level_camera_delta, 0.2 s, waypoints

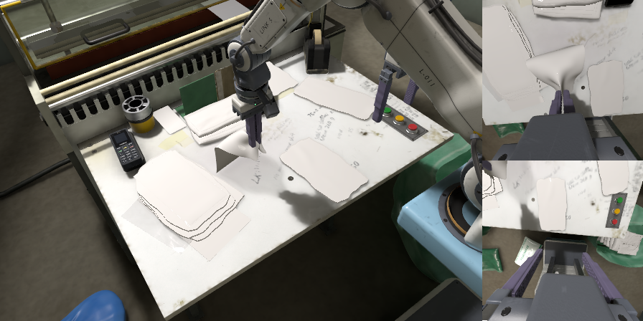R 279 534 611, 0 100 0, 84 0 54, 80. L -10 648 646, 0 100 0, 84 0 55, 3. Camera 798, -5 74 67, 100 6 0

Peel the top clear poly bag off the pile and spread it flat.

R500500500 L520553465500500500501
